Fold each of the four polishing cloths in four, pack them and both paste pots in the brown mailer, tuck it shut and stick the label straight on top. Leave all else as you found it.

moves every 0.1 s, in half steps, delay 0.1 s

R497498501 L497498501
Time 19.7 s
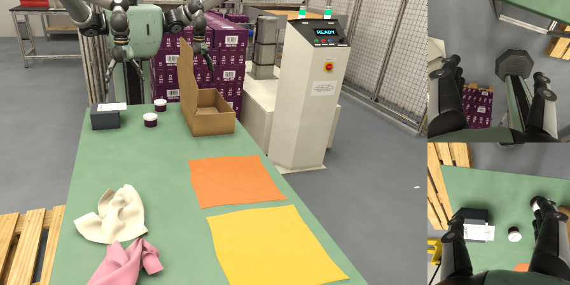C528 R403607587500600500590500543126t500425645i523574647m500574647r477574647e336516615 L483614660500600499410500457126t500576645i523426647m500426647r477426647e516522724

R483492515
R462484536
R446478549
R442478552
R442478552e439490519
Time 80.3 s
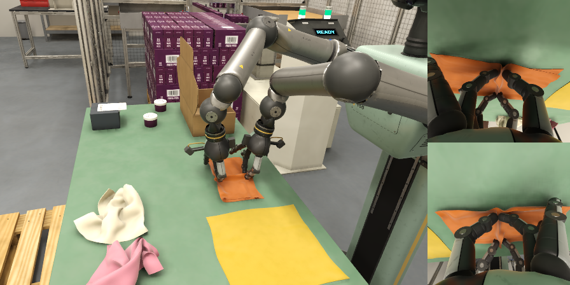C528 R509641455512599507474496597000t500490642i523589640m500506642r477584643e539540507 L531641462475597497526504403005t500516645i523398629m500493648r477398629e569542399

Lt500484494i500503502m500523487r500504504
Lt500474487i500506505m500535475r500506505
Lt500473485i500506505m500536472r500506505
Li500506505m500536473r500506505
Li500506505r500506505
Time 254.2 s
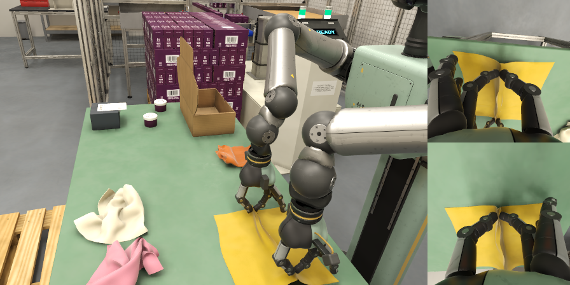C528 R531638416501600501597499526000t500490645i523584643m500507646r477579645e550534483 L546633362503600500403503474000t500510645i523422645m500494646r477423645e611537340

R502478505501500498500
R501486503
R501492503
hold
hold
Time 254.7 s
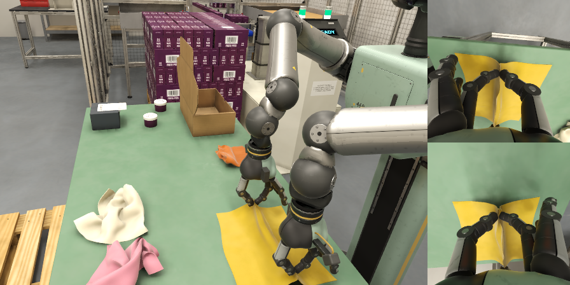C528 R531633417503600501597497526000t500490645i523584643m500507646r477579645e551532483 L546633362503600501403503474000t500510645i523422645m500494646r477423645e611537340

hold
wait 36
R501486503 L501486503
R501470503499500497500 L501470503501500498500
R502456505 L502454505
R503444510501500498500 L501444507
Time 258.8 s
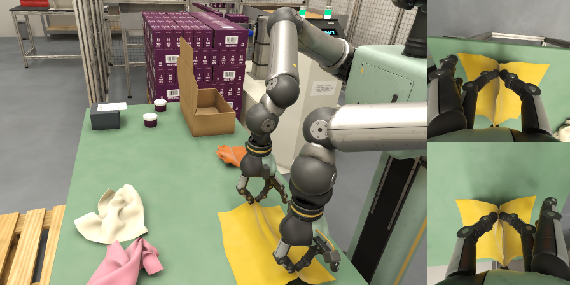C528 R531630417504600501597496526000t500490645i523584643m500507646r477579645e552530484 L546630362504600501403504474000t500510645i523422645m500494646r477423645e612535340

R502440512 L503440508501500498500e500470515
R503440514501500498500e519466507 L504440512501500496500e499458523
R511444522501500496500 L510444519e501456524
R517448528501500496500 L517446526500500496500e505462519
R523458535501500496500 L525456534e507470516
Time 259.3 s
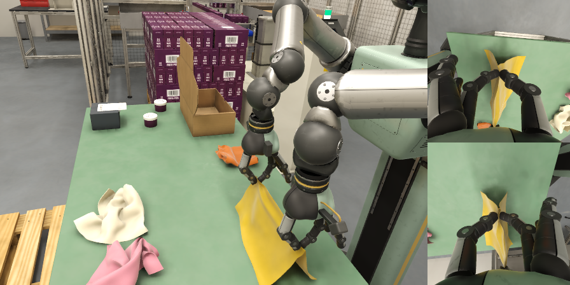C528 R533614421506600502597494526000t500490645i523584643m500507646r477579645e555519490 L548614365506600502404506474000t500510645i523422645m500494646r477423645e614524345

R529466540501500496500 L529466542501500496500e508466518
R533478546501500496500 L532478545502500494500e507474516
R535490548500500494500 L535490548e501488507
R536496551 L536496549501500496500
R535494548501500496500 L535496548501500496500
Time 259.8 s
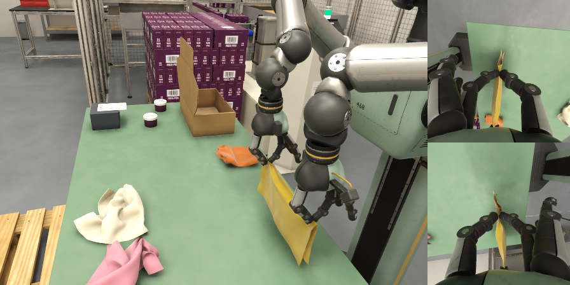C528 R540608431509600502596490525000t500490645i523584643m500507646r477579645e554515500 L555608375509600502404509474000t500510645i523422645m500494646r477423645e617519347

R536496551501500496500 L538496550502500494500
R538496550501500496500 L538496550
R538496550502500494500 L538496550501500496500
R537498547 L539498548501500496500
R539500548501500496500 L540498546501500496500
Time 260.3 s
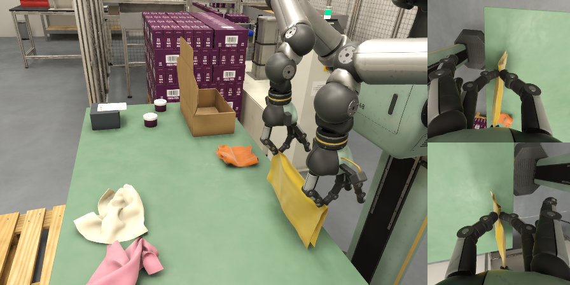C528 R550607443513599504596487525000t500490645i523584643m500507646r477579645e552513513 L565607388513599503404513474000t500510645i523422645m500494646r477423645e618518346

R542500547502500494500 L540500544502500494500
R543502543500500494500e500500537 L543502543500500494500e497496507
R544506541500500494500e499502534 L544506541500500494500e498496506
R545508539502498494500 L545508539502500494500
R543514539502500494500 L545514539
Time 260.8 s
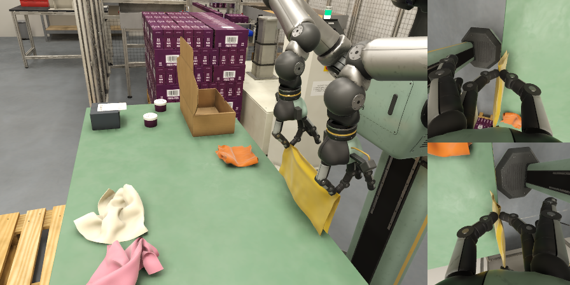C528 R562609456518598505595482525000t500490645i523584643m500507646r477579645e551514526 L578608401518598504405518475000t500510645i523422645m500494646r477423645e618518347

R537524536 L537524536501500496500
R530532533 L528532533
R518532525 L518532525
R507526514 L509526514
R504516506 L504516506
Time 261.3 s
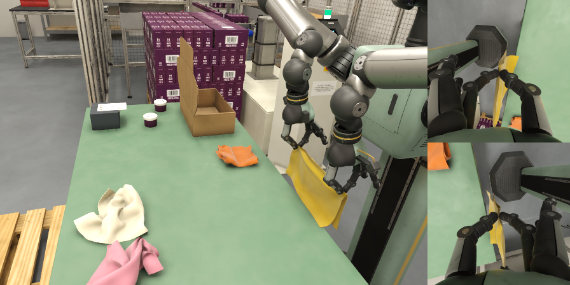C528 R570615464519598505595480525000t500490645i523584643m500507646r477579645e549517531 L585615408520598505405520475000t500510645i523422645m500494646r477423645e614520347

hold
hold
hold
hold
hold
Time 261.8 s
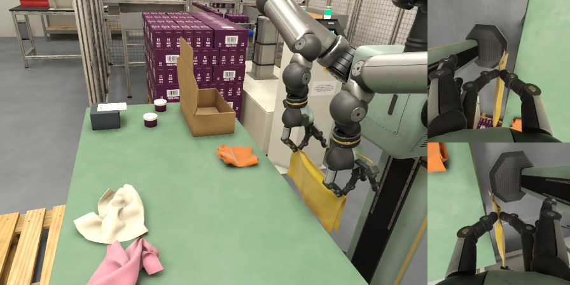C528 R570617465520598506595480525000t500490645i523584643m500507646r477579645e548519531 L585617409520598505405520475000t500510645i523422645m500494646r477423645e613521347

R501498498
hold
hold
hold
hold
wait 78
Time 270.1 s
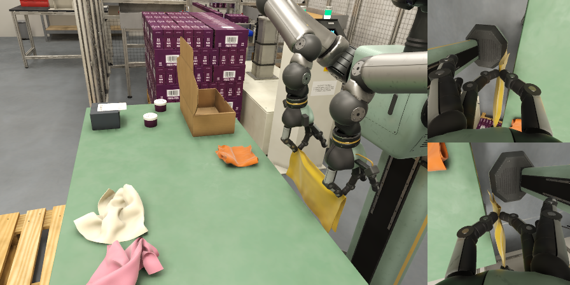C528 R570617464520598506595480525000t500490645i523585643m500507646r477579645e548518530 L585617409520598505405520475000t500510645i523422645m500494646r477423645e613521347

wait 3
R497506501 L496504500
R489512500 L490510498
R479514498 L480514496
R472514495 L472516495e480502512
R468512494 L467512496
R466508493 L466506493
